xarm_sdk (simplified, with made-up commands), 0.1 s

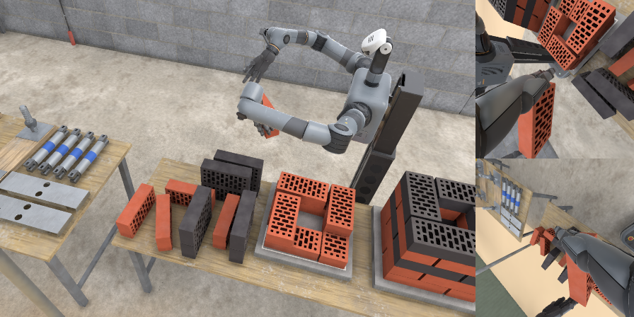R 574 152 639, 12 99 -3, 32 -7 -94, 26, tips 58 103 74, 33 142 97, 6 149 106, -23 153 85. L 492 371 536, 57 -34 -74, 82 28 50, 28, tips 58 -103 74, 33 -142 96, 6 -153 101, -22 -144 97. Base. Camera 163 1433 1455, 23 -65 -72, -93 -37 5
right.set_servo_cartesian([573.9, 152.4, 638.7, -92.0, -19.2, -6.4])
right.set_gripper_position(234)
right.move_thumb(58.1, 103.0, 73.6)
right.move_index(33.3, 142.4, 96.6)
right.move_middle(5.6, 149.4, 105.9)
right.move_ring(-22.9, 153.0, 84.6)
left.set_servo_cartesian([492.3, 370.7, 536.3, 146.0, 26.4, 92.4])
left.set_gripper_position(248)
left.move_thumb(57.9, -103.1, 74.2)
left.move_index(33.3, -142.5, 96.3)
left.move_middle(5.6, -152.8, 101.5)
left.move_ring(-21.9, -144.2, 96.8)
base.move(0.0, 0.0, 0.0)

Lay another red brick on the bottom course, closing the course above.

right.set_servo_cartesian([562.1, 166.2, 649.2, -87.0, -14.3, -8.6])
right.move_thumb(58.2, 102.9, 73.6)
right.move_index(33.2, 142.6, 96.5)
right.move_middle(5.6, 152.7, 101.7)
right.move_ring(-18.9, 119.0, 117.4)
left.set_servo_cartesian([499.6, 362.4, 543.3, 146.6, 28.6, 98.9])
left.set_gripper_position(244)
left.move_thumb(58.3, -102.9, 73.6)
left.move_index(32.7, -141.7, 97.0)
left.move_middle(5.6, -152.7, 102.0)
left.move_ring(-18.9, -123.0, 114.8)
base.move(-48.5, 0.0, 0.0)
